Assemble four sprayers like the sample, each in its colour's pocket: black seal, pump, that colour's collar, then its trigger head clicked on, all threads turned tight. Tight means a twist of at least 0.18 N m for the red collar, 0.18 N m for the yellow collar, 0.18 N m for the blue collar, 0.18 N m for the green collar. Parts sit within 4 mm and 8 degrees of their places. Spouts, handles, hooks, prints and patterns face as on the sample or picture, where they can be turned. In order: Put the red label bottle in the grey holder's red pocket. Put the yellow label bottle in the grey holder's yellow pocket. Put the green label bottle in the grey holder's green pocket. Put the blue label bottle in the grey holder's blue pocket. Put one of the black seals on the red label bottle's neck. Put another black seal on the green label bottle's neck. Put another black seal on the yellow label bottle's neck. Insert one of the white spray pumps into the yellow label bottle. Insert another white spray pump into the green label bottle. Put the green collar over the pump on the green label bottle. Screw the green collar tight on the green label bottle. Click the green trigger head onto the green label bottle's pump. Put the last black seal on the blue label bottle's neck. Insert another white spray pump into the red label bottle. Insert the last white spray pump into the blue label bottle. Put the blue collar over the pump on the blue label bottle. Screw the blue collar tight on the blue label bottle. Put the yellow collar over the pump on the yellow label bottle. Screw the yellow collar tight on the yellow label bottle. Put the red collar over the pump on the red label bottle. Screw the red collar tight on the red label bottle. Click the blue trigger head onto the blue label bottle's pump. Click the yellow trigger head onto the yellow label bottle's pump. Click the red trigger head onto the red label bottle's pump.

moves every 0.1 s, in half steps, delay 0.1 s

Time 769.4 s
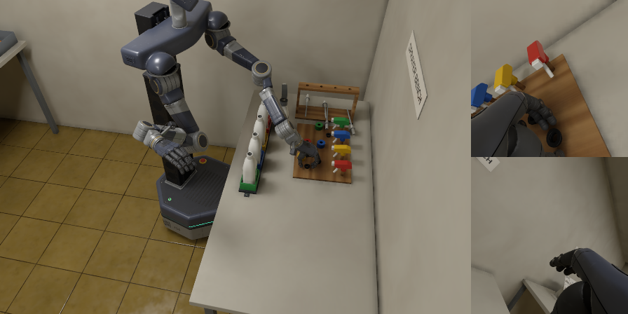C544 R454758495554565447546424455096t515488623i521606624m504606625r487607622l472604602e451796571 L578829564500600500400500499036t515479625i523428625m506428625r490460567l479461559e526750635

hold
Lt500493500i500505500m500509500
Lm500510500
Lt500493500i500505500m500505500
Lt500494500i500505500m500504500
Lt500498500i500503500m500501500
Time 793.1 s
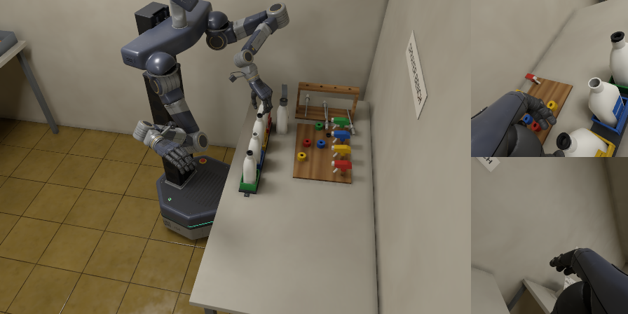C544 R454758495554565447546424455096t515488623i521606624m504606625r487607622l472604602e451797571 L525778604500600499426501568036t515479624i523429626m506428625r490460566l478462559e547707687

Lt500496500i500506500m500504500
Li500505500m500504500
Lt500497500i500506500m500504500
Lt500497500i500506500m500504500
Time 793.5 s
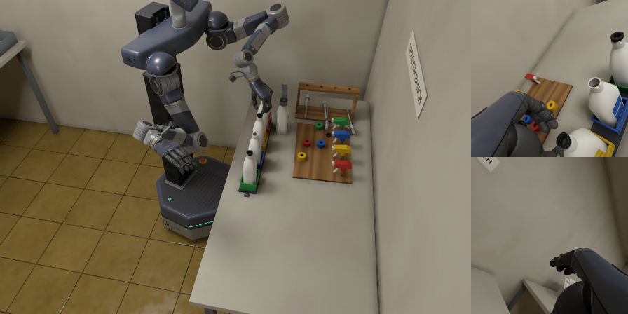C544 R454758495554565447546424455096t515488623i521606624m504606625r487607622l472604602e451797571 L525778604500600499426501568024t515474624i523436626m506433625r490460566l478461559e547707687

Lt500497500i500506500m500504500
Lt500496500m500504500
Lt500496500m500504500
Lt500496500m500504500
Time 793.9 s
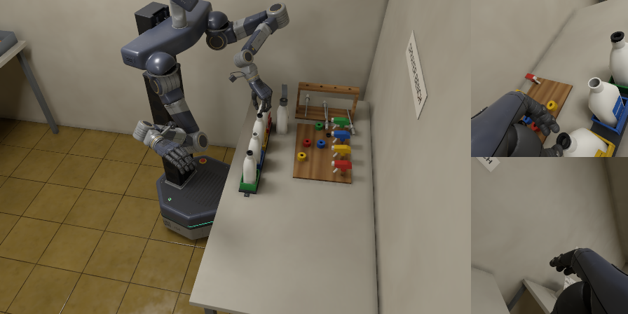C544 R454758495554565447546424455096t515488623i521606624m504606625r487607622l472604602e451797571 L525778604500600499426501568015t515471624i523443626m506438625r490460566l478461559e547707687

Lt500496500i500501500m500505500
Lt500496500
Lt500496500
Lt500498500m501500500
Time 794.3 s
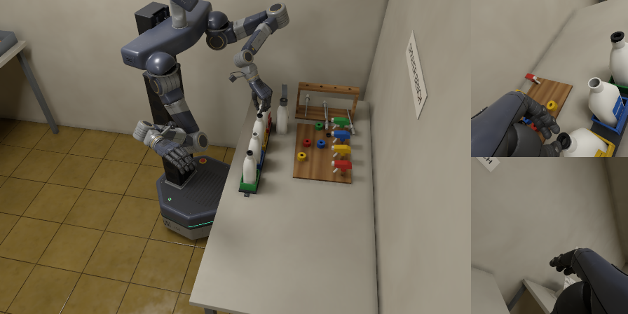C544 R454758495554565447546424455096t515488623i521606624m504606625r487607622l472604602e451797571 L525778604500600499426501568008t515467624i523444626m506443625r490460566l478461559e547707687

Lt500497499i500502499m500502499
L498500502t500498500i501500500m500500501
L496504502t500498499i500501499m500501499
L494508502502500500500t500494499i499503499m500503499r500500498l501499499
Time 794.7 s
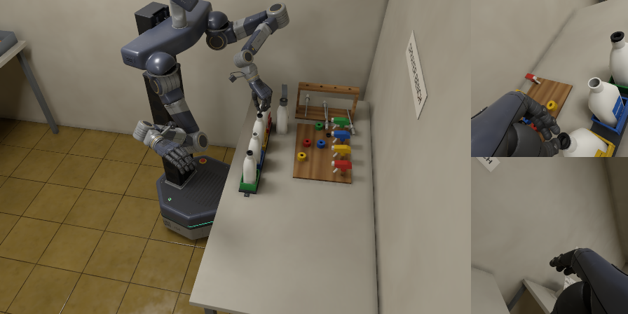C544 R454758495554565447546424455096t515488623i521606624m504606625r487607622l472604602e451797571 L525778604500600499426501568002t516462624i524445625m506445625r490460566l478461559e547707687

L494510502t499500501i500499500m500499500r500500501l501500501
L496508502r500500501
L498506502m500498501r500500501l500500501
L500506502t500501500
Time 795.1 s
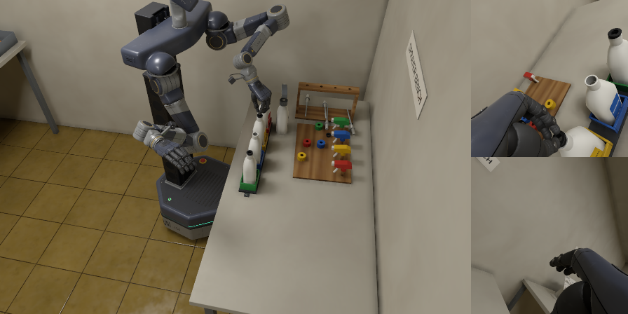C544 R454758495554565447546424455096t515488623i521606624m504606625r487607622l472604602e451797571 L524780604500600500426500568002t515462625i524445625m506444625r490460566l479461560e547708686

L500508502
L498506502
L498502502
hold
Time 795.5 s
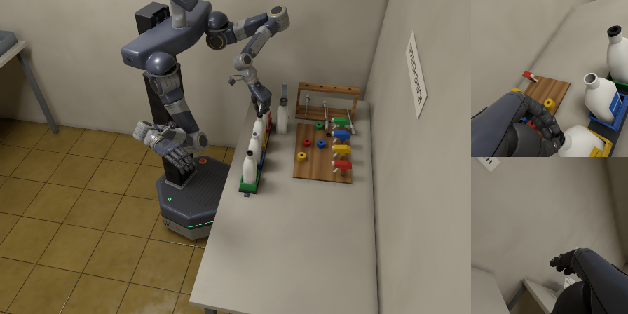C544 R454758495554565447546424455096t515488623i521606624m504606625r487607622l472604602e451797571 L524781604500600500426500568003t515462624i524444625m506444625r490460566l479461560e547709685

hold
L500502502
L498508502
L498510502
L498508502
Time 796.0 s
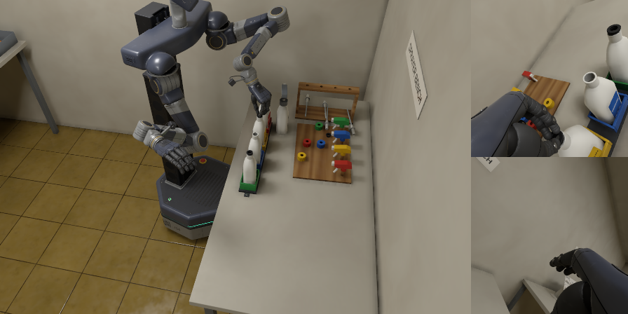C544 R454758495554565447546424455096t515488623i521606624m504606625r487607622l472604602e451797571 L524782604500600500426500568003t515462624i524444625m506444625r490460566l479461560e547710685

L498510504
L500510504
L498510504
hold
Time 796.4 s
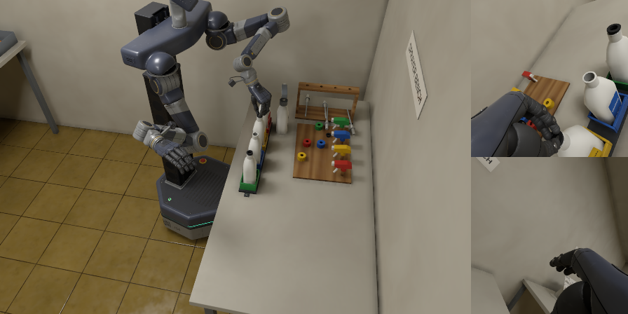C544 R454758495554565447546424455096t515488623i521606624m504606625r487607622l472604602e451797571 L524783604500600499426501568002t515462624i524444625m506445625r490460566l479461560e548710685

L496508504m500499501
L496510504i500499501
L496510502m500498501
L498510502
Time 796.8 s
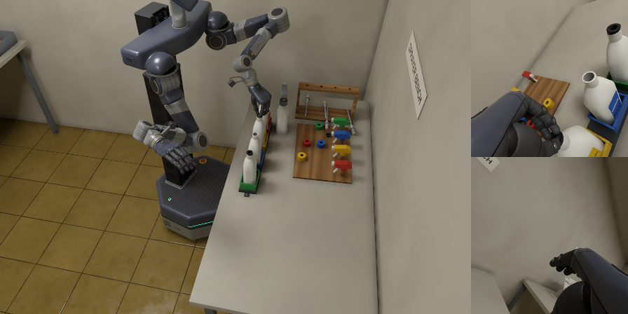C544 R454758495554565446546424455096t515488623i521606624m504606625r487607622l472604602e451797571 L524783604501600499426501568002t515463624i523445625m506445625r490460566l479461560e548711684

L500512502
L502512504t501499500m501497501
L502510506i501497501
L499510508t501498500m501497502
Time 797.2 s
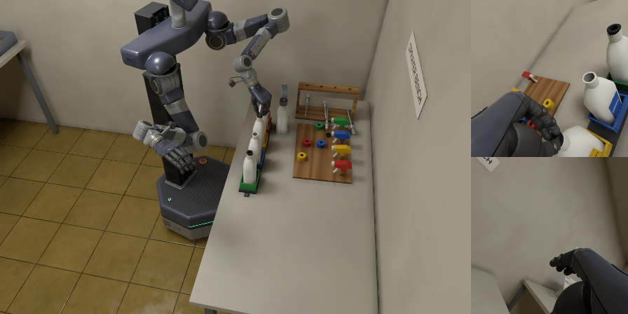C544 R454758495554565446546424455096t515488623i521606624m504606625r487607622l472604602e451797571 L524783603500600499426501568003t515463625i523446625m506445625r490460566l479461560e548711684

hold
L497512510i501496502m500497502
L495512508t501498499i501496501
L493512508
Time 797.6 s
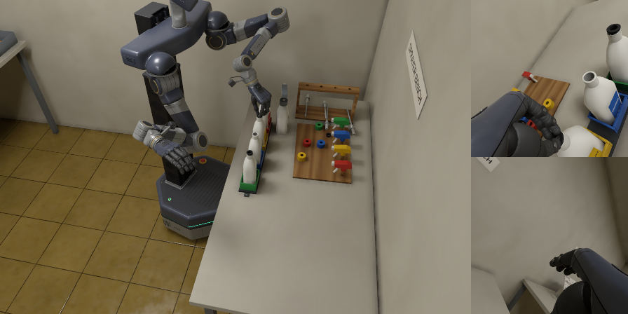C544 R454758495554565447546424455096t515488623i521606624m504606625r487607622l472604602e451797571 L524783604501600499426501568002t515462625i524445626m507444625r490460566l479461560e548711685

L494512504t500500499
L496510502
L498510500
L500512498t500500501m500498501
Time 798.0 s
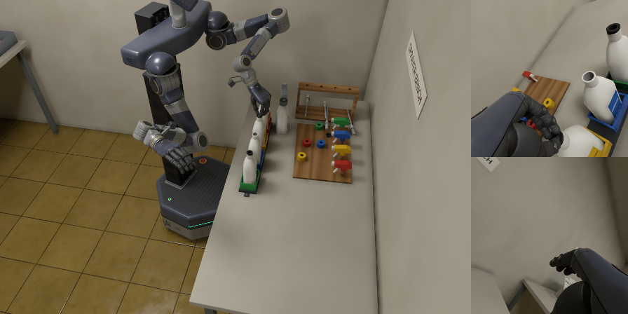C544 R454758495554565447546424455096t515488623i521606624m504606625r487607622l472604602e451797571 L524783604501600499426501568003t515462624i524445625m507444625r490460566l479461560e548711684

L500512500t500498500i499500500m500501500
L502510504t501493498i499502499m500502499r500500498l500500498
L504510506t501491497i499503499m500503499r500500497l501500497
L503512508t501492497r500500497
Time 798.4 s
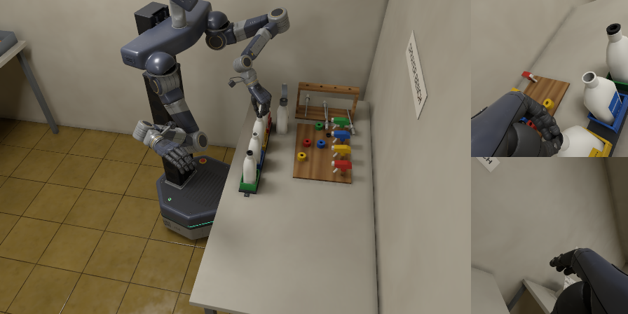C544 R454758495554565446546424455096t515488623i521606624m504606625r487607622l472604602e451797571 L524784603500600499426501568001t515462624i523447624m506446624r490460565l478461559e548711684

L499510510r500500497l501499497
L495510510t500495498i501499501r500500497
L496512506502500500500r500500497l500500498
L498510502r500500497l500500498
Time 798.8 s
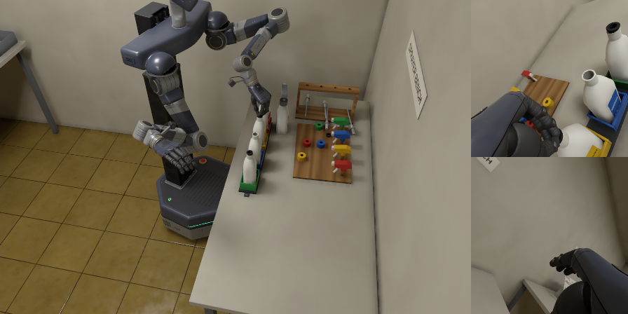C544 R454758495554565446546424455096t515488623i521606624m504606625r487607622l472604602e451797571 L524784604500600499426501568000t515460623i523450623m506449623r490460561l479460555e548712685

L498510500l500500498
L500512500r500499497l500499498
hold
Ll500499499
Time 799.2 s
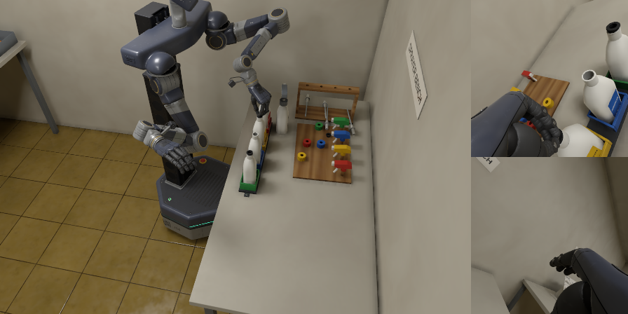C544 R454758495554565446546424455096t515488623i521606624m504606625r487607622l472604602e451797571 L524784604500600499426501568000t515461623i523450623m506449623r490459558l479460553e548712685

Lr500499499l500499499
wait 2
L500490502
L498482502502500502500
L498480500t500503502i501496502m500496502r500502509l501502508
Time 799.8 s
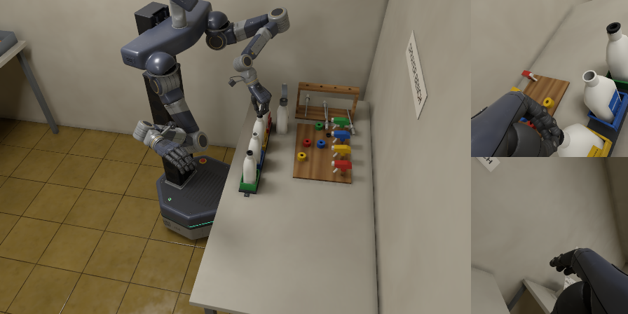C544 R454758495554565447546424455096t515488623i521606624m504606625r487607622l472604602e451797571 L524782604500600500426500568000t515459623i523448624m506448624r490458557l478459552e548711685

L498480502t500504502i500497501
L498486504
hold
hold
